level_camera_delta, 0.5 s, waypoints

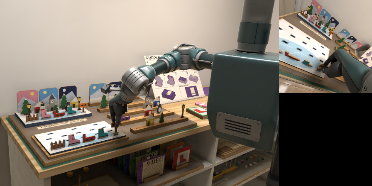R -67 399 987, 1 100 1, -51 0 86, 0, tips 15 40 124, 17 53 126, 7 45 63, -10 43 56, -22 42 51. Base. Camera 1280, 2 27 96, 100 -6 0

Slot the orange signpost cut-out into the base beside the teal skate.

R503508497506500505500t502511496i502488495m500500500r500500499l501499500
